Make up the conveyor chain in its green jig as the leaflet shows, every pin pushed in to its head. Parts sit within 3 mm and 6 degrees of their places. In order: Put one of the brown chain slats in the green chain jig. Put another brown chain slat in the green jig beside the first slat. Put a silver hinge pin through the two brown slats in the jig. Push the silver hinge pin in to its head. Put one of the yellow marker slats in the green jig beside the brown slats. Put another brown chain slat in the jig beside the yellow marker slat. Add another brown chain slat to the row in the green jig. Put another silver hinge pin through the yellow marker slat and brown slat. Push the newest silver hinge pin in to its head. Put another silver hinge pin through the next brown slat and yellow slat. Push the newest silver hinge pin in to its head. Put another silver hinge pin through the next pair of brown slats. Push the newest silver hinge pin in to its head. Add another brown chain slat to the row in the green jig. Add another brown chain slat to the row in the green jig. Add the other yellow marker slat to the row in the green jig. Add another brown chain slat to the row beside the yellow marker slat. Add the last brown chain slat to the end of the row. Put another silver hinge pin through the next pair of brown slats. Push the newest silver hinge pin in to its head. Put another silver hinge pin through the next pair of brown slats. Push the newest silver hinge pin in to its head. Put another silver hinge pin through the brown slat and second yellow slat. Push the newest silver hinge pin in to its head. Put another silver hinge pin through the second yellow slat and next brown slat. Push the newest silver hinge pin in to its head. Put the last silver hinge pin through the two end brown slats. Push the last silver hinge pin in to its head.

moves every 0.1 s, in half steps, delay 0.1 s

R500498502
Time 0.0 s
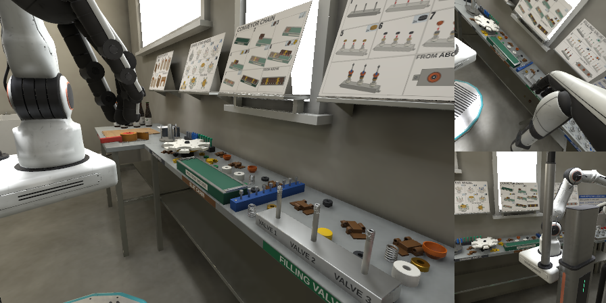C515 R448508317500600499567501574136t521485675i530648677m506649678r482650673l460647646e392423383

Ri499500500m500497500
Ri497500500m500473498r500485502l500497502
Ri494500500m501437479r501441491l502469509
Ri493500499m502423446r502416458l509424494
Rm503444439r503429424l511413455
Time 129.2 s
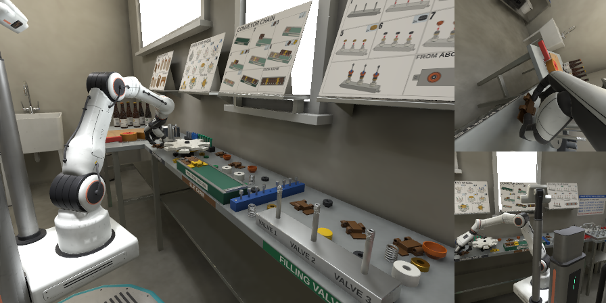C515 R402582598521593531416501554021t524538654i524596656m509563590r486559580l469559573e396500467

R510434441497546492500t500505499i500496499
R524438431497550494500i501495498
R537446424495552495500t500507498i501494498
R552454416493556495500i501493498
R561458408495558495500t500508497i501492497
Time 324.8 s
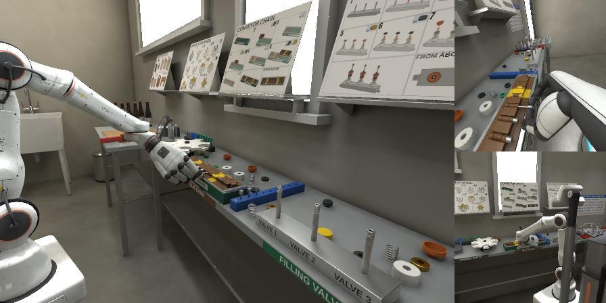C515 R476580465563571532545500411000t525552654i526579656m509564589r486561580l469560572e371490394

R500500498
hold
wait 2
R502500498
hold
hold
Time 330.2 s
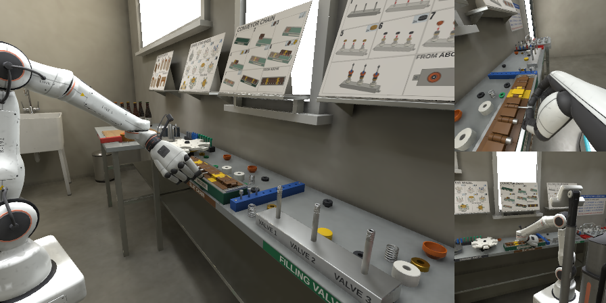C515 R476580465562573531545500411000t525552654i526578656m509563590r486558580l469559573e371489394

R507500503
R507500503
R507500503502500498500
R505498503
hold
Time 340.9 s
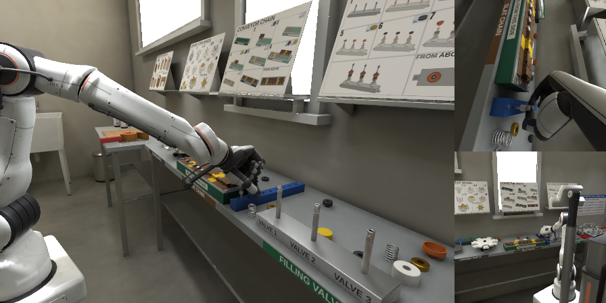C515 R527579431571570504503491600000t524552654i526579656m509562601r486557591l470556581e390492385

Rm500500496r500500496
Rm500500496r500501496l500501497
Rm500500496r500501496l500501497
R498488500m500500496r500501496l500501497
R498468500m500500496r500501496l500501497
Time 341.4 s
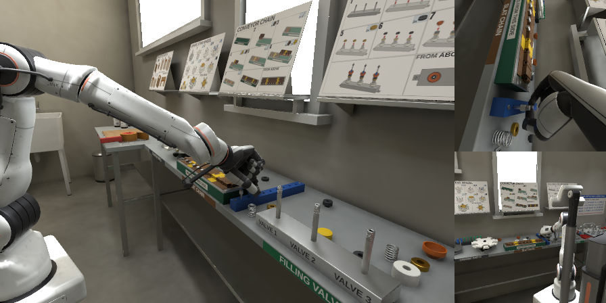C515 R527579431571571504503491600000t524552654i526580656m509562594r486558584l470558576e390492385

R498456502500504502500m500501496l500501497
R497456505501508504500r499502498l500501498
R494462511501514508500m500502498r499502498
R489466516502522514500
R487468519503528516500r500502498
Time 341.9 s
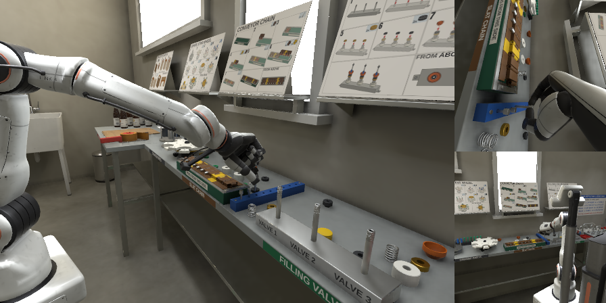C515 R526570433567574499512491599000t524552654i526580656m509564589r486560580l469559572e385491385

R485470517503528516500
R484476515503528516500
R484478513505528515500
R482482511507528515500
R479484510507528515500
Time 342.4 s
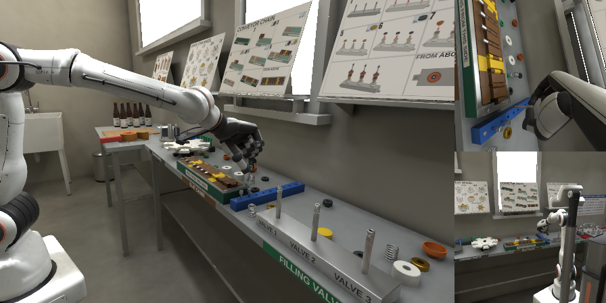C515 R521563437554583486538491592000t524552654i526580656m509564589r486561579l469559572e381490386

R479484508509532517500
R477484508511534516500
R473486509513538518500
R471486509516542520500
R467490508518546521500
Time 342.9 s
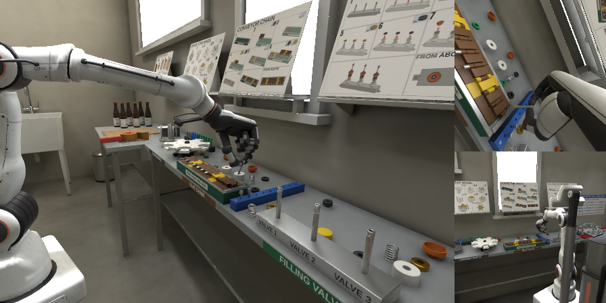C515 R514560439534592481566490574000t524552654i526580656m509564589r486561579l469559572e378490387

R461492507522550520500
R454492506526556520500
R450496505530560519500
R450500503533560516500
R449504501535558512500
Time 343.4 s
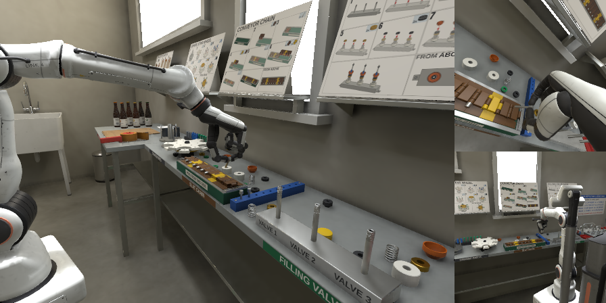C515 R502559441510599495595492530000t524552654i526580656m509564589r486561579l469559572e373489386

R449506501534556508500
R450510503534556506500
R452512504533552502500
R454514502528548499500
R456516504526544497500
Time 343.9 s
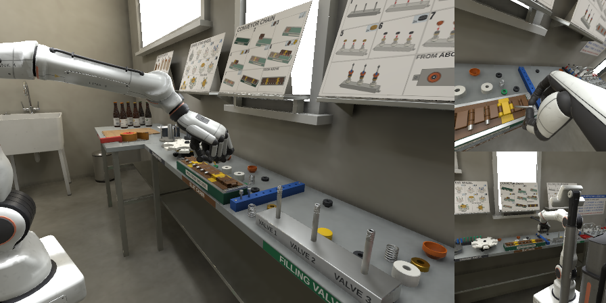C515 R489561444510597523597495478000t524552654i526580656m509564589r486561579l469559572e361489380

R460516505525542493500
R463520507525542491500
R463522509523542492500
R465526510521540490500
R470528513520540488500
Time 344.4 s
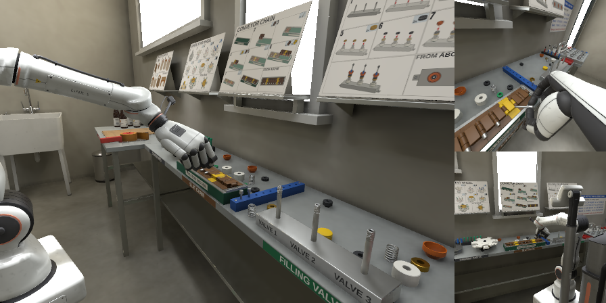C515 R479565446530588537581497441000t524552654i526580656m509564589r486561579l469559572e354490373

R473534517520542484500
R477542520519542482500
R484546523517540483500
R492544524512534486500
R500538522508524490500
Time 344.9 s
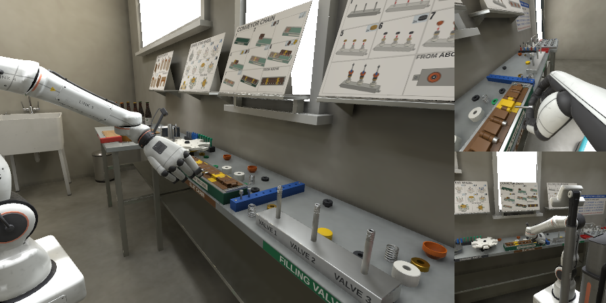C515 R475575451557574535553499415000t524552654i526580656m509564589r486561579l469559572e360489377

R507528515505512495500
R507518507
hold
R500500500
hold
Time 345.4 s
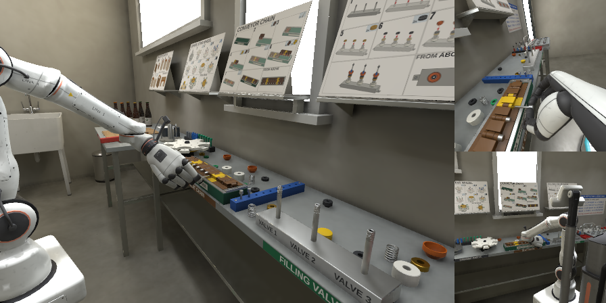C515 R476580454563571532546500411000t524552654i526580656m509564589r486561579l469559572e367489386

R500500498
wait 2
R502498498
hold
R502498498
hold
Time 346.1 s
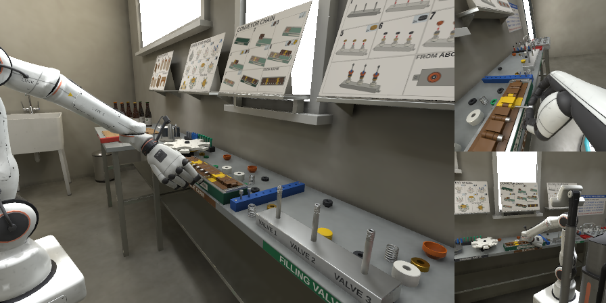C515 R476580454563571533546500411000t524552654i526580656m509564589r486561579l469559572e367489386

R500500498
R500500500500502500500
R502500502500506498500
R507500505500508498500
R509500506500506500500
R507500505
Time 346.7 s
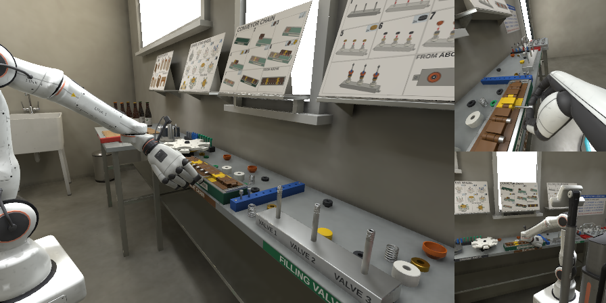C515 R477580455564570530543500410000t524552654i526580656m509564589r486561579l469559572e368489388

R506498501
R504498501
R504498501
R504500501
R504500501
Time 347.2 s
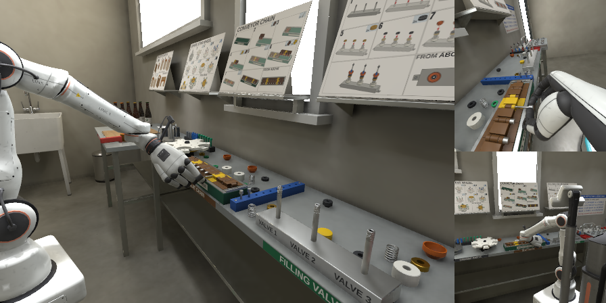C515 R479580456564571529542500409000t524552654i526580656m509564589r486561579l469559572e370489390

R504498501498500500500
R504496501498500502500
R505498503
R505498503498500502500
R504498501498500502500
